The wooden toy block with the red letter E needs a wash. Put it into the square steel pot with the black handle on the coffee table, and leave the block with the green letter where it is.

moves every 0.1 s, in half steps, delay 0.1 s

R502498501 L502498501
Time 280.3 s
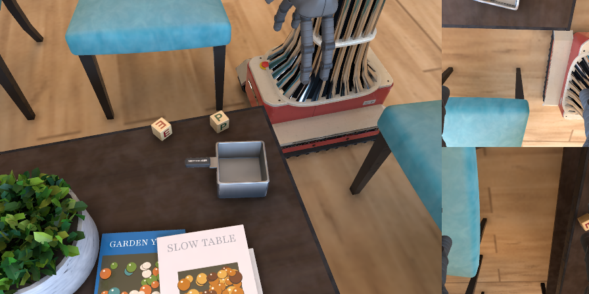C555 R493614469500600500523500403126t518426647i518574647m482574647r482426647e476567548 L540610380500600500477500597126t518574647i518426647m482426647r482574647e621535376

L502512501500498500500t500496500i500504500m500504500r500496500
L504534500500494500500t500493500i500508500m500508500r500492500
L504562500500490500500t500490500i500510500m500510500r500490500
L503582499500488500500t500489500i500510500m500510500r500490500
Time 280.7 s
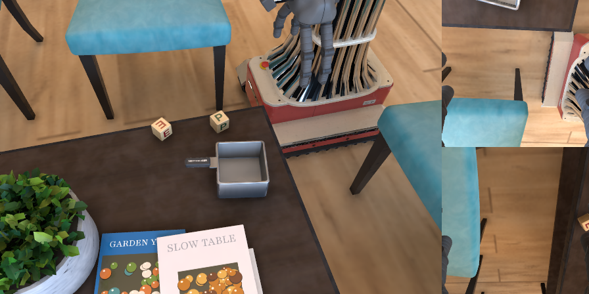C555 R493614469500600500523500403126t518426647i518574647m482574647r482426647e476567548 L541617380500600500473500596118t518567647i518434647m482434647r482566647e620536374

L494596504500486500500t500491500i500510500m500510500r500490500
L481604506499484502500t500493500i500511500m500511500r500489500
L466602510499482502500t500495500i500511500m500511500r500489500
L450598510499482502500t500495500i500511500m500511500r500489500
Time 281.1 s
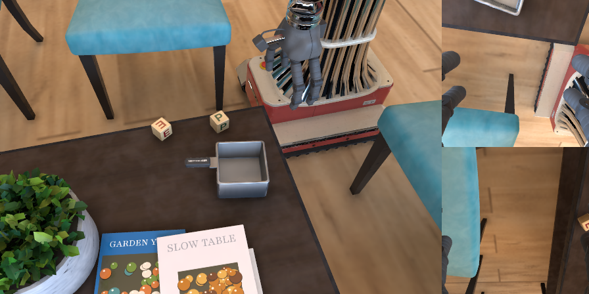C555 R493614469500600500523500403126t518426647i518574647m482574647r482426647e476567548 L537638381500600500462500593095t518557647i518446647m482446647r482554647e611547367

L447576511499486502500t500494500i500511500m500511500r500489500
L453550512499490502500t500493500i500504500m500504500r500496500
L464528509499492502500t500492500i500505500m500505500r500495500
R502496501 L468524506499492502500t500491500i500503500m500503500r500497500
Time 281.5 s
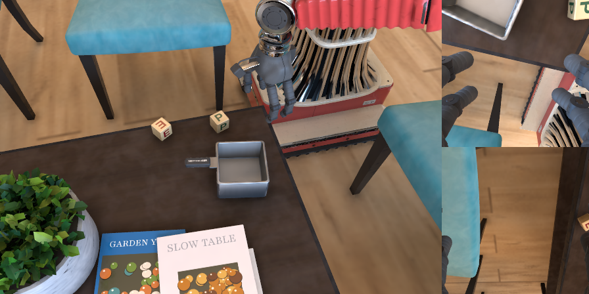C555 R493614469500600500523500403126t518426647i518574647m482574647r482426647e476567548 L528651383500600500455500589078t518549647i518454647m482454647r482545647e604573360

L466526505500492500500t500499500i500507500m500507500r500493500
L455526509500492500500t500488499i500525496m500525496r500475496
L438528516499490502500t500501500i500501500m500501500r500499500
L425530520499488502500t500498500e421604527
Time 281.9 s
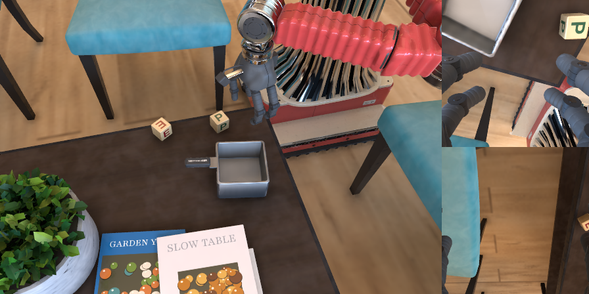C555 R493614469500600500523500403126t518426647i518574647m482574647r482426647e476567548 L518657385500600501449499586053t518540647i518470645m482470645r482530645e597603363

L410530524498486499500t500498500i500492501m500492501r500508501e403586532
L398526524498484499500t500499500i500495500m500495500r500505500e392572537
L390520527499482502500i500497500m500497500r500503500e388548535
L390514527499482502500t500502500e392530537
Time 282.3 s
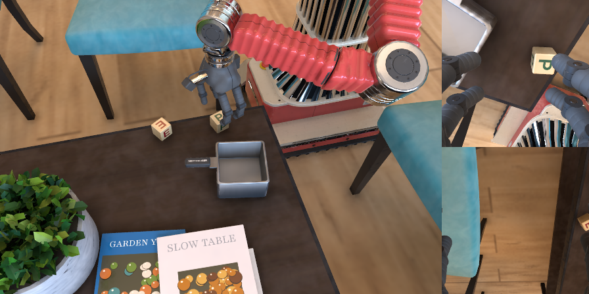C555 R493614469500600500523500403126t518426647i518574647m482574647r482426647e476567548 L497663390501600501440500580064t518540647i518460647m482460647r482540647e576618370

L391506525499482502500e394518541
L393502526499484502500e398502538
L399500523499484502500e407492538
L410498519499486502500
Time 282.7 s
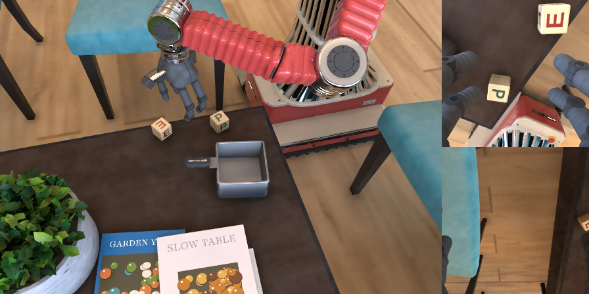C555 R493614469500600500523500403126t518426647i518574647m482574647r482426647e476567548 L475665395501600500431501572067t518542647i518458647m482458647r482542647e554619379

L428498517
L445498515
L470498505
hold
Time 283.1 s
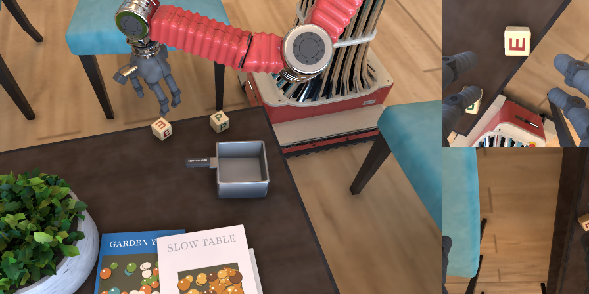C555 R493614469500600500523500403126t518426647i518574647m482574647r482426647e476567548 L463665398501600500428501570067t518542647i518458647m482458647r482542647e543618385

hold
hold
hold
hold
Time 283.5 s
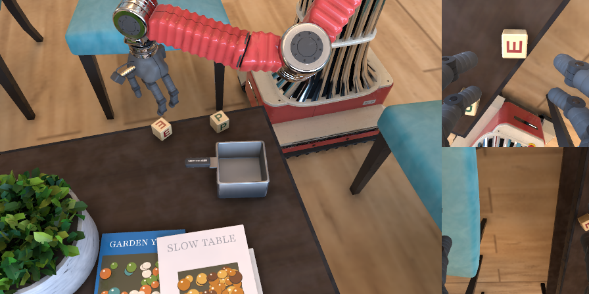C555 R493614469500600500523500403126t518426647i518574647m482574647r482426647e476567548 L463665398500600500428500570067t518542647i518458647m482458647r482542647e543618385

L502496501
L502494501
hold
hold
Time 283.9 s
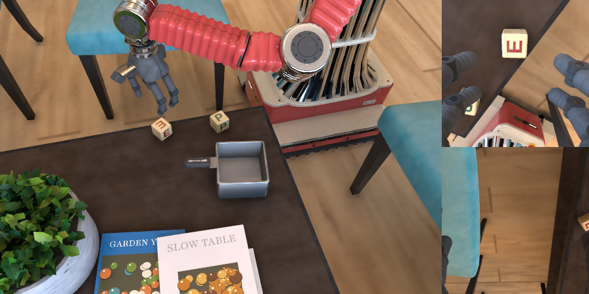C555 R493614469500600500523500403126t518426647i518574647m482574647r482426647e476567548 L463664398500600500428500570067t518542647i518458647m482458647r482542647e543618385

hold
L503518499t500498500i500502500m500502500r500498500
L503538499500498500500t500499500
L503558499t500492499i500512499m500512499r500488499
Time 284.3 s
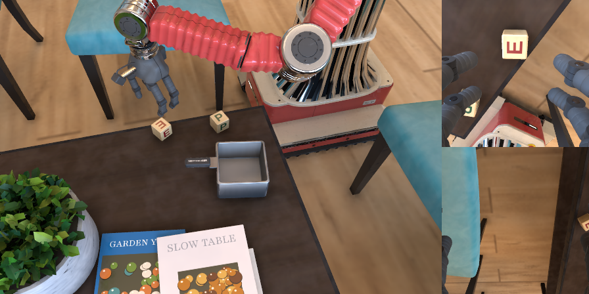C555 R493614469500600500523500403126t518426647i518574647m482574647r482426647e476567548 L463668398500600500428500569065t518541647i518459647m482459647r482541647e544619385

L501566498t500499500i500501500m500501500r500499500
L501570498501500503500t500496500i500505500m500505500r500495500
L502566501t500501500i500497500m500497500r500503500
L502556501
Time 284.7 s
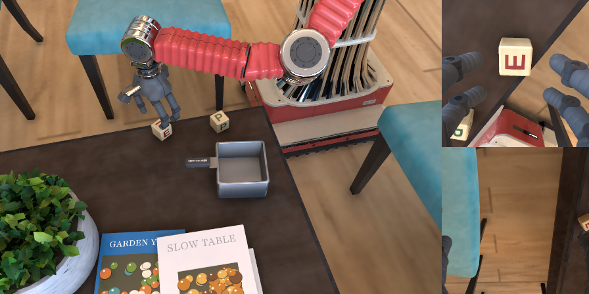C555 R493614469500600500523500403126t518426647i518574647m482574647r482426647e476567548 L463682398500600500428500569057t518537647i518464647m482464647r482536647e545623387

L502544501
L500530500t500501500
L500520500
L500508500
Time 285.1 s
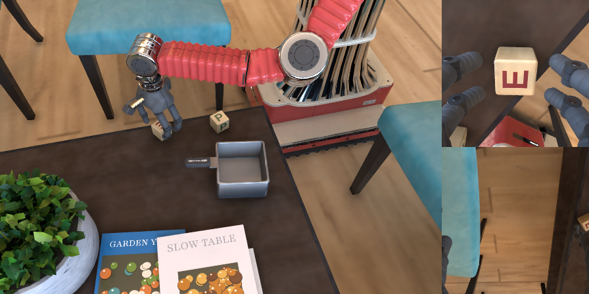C555 R493614469500600500523500403126t518426647i518574647m482574647r482426647e476567548 L463690398500600500428500569060t518538646i518462646m482462646r482538646e545626389

hold
hold
hold
L502496501t500497500i500503500m500503500r500497500
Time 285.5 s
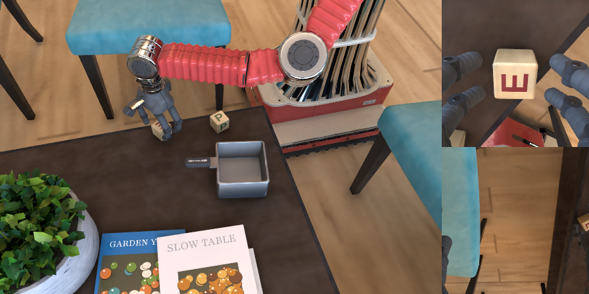C555 R493614469500600500523500403126t518426647i518574647m482574647r482426647e476567548 L463691398500600500428500569060t518538646i518462646m482462646r482538646e545626389

L502496501498500499500t500495500i500505500m500505500r500495500
hold
L502496501t500495500i500505500m500505500r500495500
Lt500495500i500505500m500505500r500495500
